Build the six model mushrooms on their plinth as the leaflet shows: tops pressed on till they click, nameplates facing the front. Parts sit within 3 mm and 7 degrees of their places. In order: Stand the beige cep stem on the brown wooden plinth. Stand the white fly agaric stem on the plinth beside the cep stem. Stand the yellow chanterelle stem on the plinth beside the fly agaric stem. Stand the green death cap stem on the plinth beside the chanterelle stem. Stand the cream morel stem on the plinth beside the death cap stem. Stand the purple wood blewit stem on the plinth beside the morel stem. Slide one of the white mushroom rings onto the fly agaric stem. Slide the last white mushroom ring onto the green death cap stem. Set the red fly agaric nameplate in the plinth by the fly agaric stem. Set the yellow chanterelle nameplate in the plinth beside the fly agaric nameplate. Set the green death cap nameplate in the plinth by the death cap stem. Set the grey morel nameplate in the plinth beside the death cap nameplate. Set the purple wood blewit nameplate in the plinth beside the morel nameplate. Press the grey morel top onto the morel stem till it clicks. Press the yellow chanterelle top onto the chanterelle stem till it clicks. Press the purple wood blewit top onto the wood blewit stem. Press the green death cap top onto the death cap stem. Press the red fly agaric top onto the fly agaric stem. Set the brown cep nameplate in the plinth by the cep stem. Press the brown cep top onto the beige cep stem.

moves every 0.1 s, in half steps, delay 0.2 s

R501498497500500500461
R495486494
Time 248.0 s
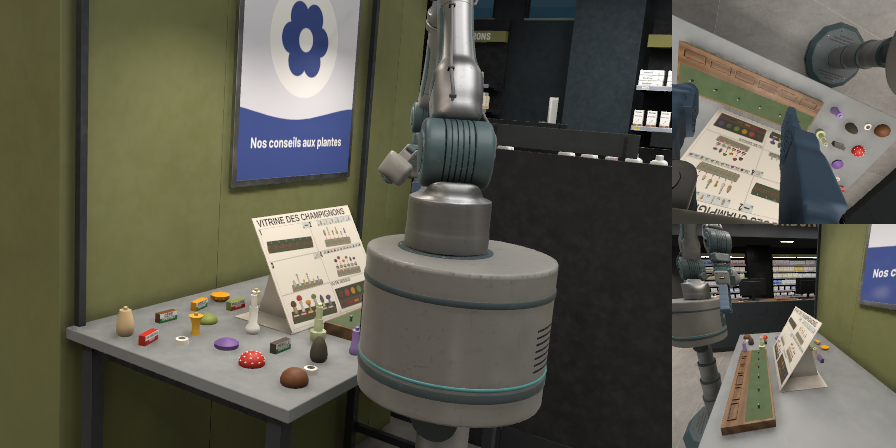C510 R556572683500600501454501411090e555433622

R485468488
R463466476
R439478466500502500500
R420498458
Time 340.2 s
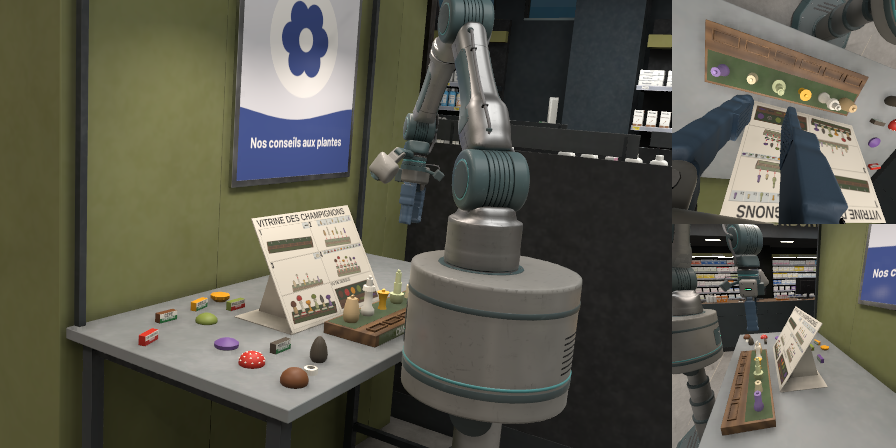C510 R553580726493599491444488418038e570452662

R500538497e500544503
R502538496e500544503
R502538496e500544503
R500538497e500544503
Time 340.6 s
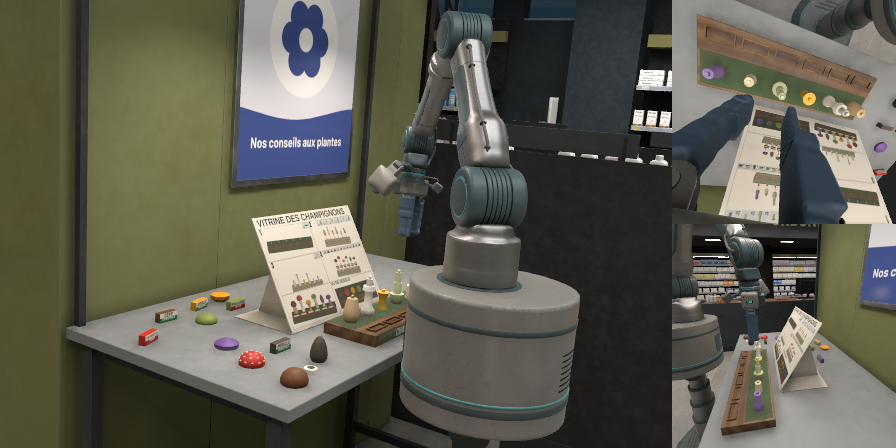C510 R553589726493599491444488418038e570460662

R500540497e500546503
R500538497e498544501
R500530497e500540497
R500518497e500530497
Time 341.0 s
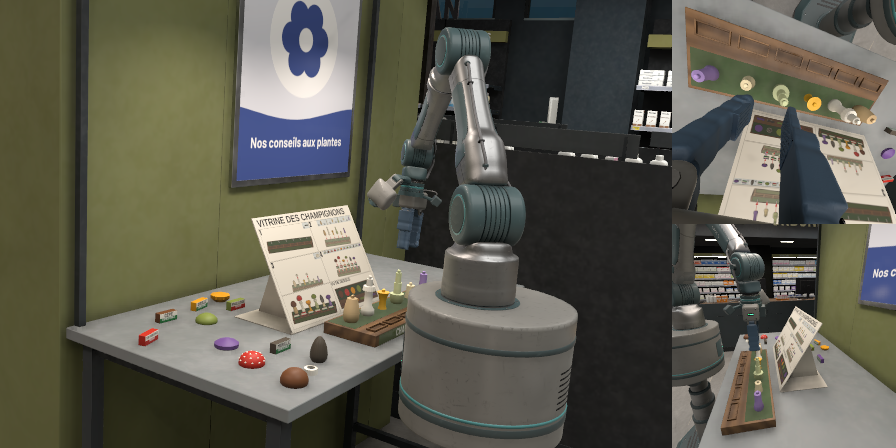C510 R553598726493599491444488418038e570469662

Re500516500
R502498499
hold
hold
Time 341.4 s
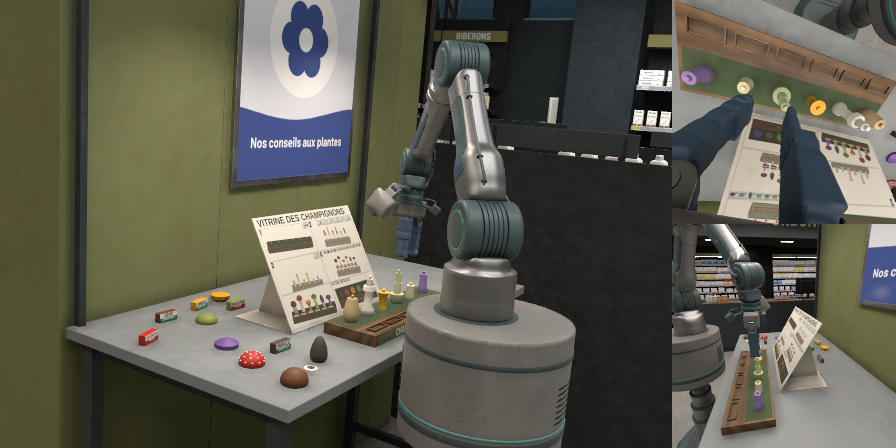C510 R553603726493599491444488418038e570475661

hold
R497480487500498500500
R490462472500494500500
R479464448502486499500
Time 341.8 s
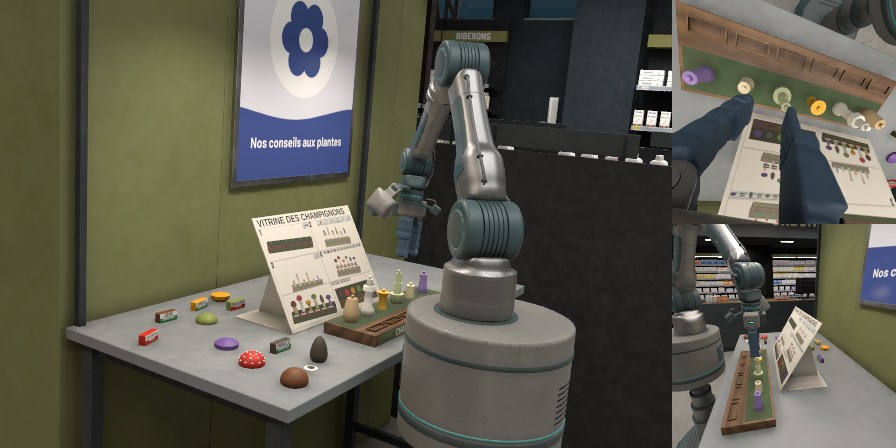C510 R553603726493599491444488418038e570475661

R469480423502478499500
R461498407500474500500
R460510400501472502500
R459516399501472502500
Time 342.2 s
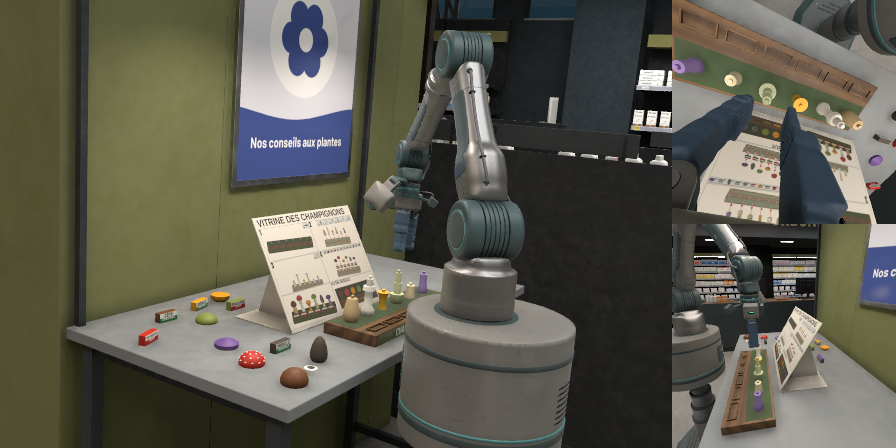C510 R548597716495599491452490413038e569470652

R458516398500472500500
R457518396500472500500
R457518396500472500500
R458518398498472501500
